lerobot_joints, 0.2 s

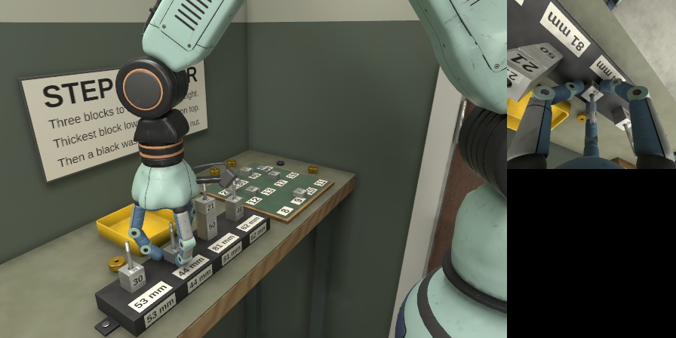R joints -25 21 115 -5 37 -74, 378 186 33, -1 0 -100, -23 97 0, 29, tips 0 -22 146, 20 11 146, -20 11 146. Torso joints 271. Base. Camera 12 482 354, 54 -75 -38, -82 -58 -1
{"j1.pos": -25.2, "j2.pos": 20.7, "j3.pos": 115.4, "j4.pos": -5.3, "j5.pos": 36.9, "j6.pos": -74.2, "grip.pos": 21, "thumb_x.pos": 0.0, "thumb_y.pos": -21.7, "thumb_z.pos": 146.2, "index_x.pos": 20.3, "index_y.pos": 11.4, "index_z.pos": 146.4, "middle_x.pos": -20.1, "middle_y.pos": 10.8, "middle_z.pos": 146.2, "t1.pos": 271.3, "forward.pos": 0.0, "left.pos": 0.0, "turn_left.pos": 0.0}

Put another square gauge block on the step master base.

{"j1.pos": -25.2, "j2.pos": 20.7, "j3.pos": 115.3, "j4.pos": -5.2, "j5.pos": 37.0, "j6.pos": -74.3, "grip.pos": 23, "thumb_x.pos": 0.0, "thumb_y.pos": -23.9, "thumb_z.pos": 146.4, "index_x.pos": 20.3, "index_y.pos": 12.4, "index_z.pos": 146.4, "middle_x.pos": -21.6, "middle_y.pos": 12.4, "middle_z.pos": 146.5, "t1.pos": 271.2, "forward.pos": -0.1, "left.pos": 0.2, "turn_left.pos": 0.0}
